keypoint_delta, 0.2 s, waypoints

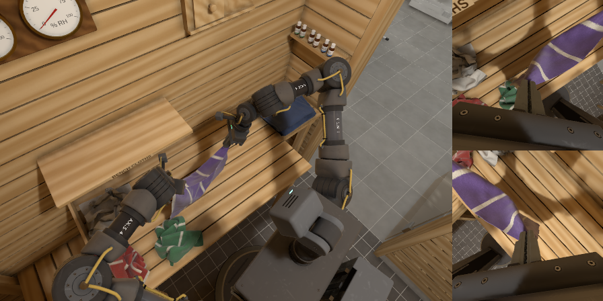R 18 847 566, -37 93 -4, -12 -1 99, 2. L -169 848 380, 5 93 37, 99 0 -14, 3. Base. Camera 1189, 2 85 53, 100 -2 0

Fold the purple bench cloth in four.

R500499499500501505501501496 L499500497497499503506499502 B500500500
